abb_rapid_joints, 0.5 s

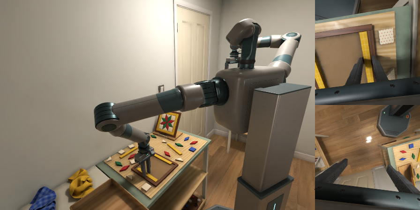R joints -26 122 39 110 120 -88 37, 489 -409 532, 0 0 -100, 0 100 0, 128. L joints 70 83 -123 122 53 -49 79, 304 481 36, 0 0 -100, -42 91 0, 30. Torso joints 840. Base. Camera -470 687 763, 88 -36 -32, -39 -92 -6
T_ROB_R: MoveAbsJ [-25.7,122.4,38.8,109.9,120.0,-88.0,37.2], vmax, fine, tool0;
T_ROB_R: g_MoveTo 128.0;
T_ROB_L: MoveAbsJ [69.5,82.9,-122.5,121.9,52.8,-49.3,79.1], vmax, fine, tool0;
T_ROB_L: g_MoveTo 29.8;
Set_torso [840.2];
Set_base [0.0,0.0,0.0];

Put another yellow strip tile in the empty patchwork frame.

T_ROB_L: MoveAbsJ [71.4,84.0,-121.0,124.7,54.8,-52.8,78.0], vmax, fine, tool0;
T_ROB_L: g_MoveTo 33.9;
Set_base [0.1,0.1,0.0];
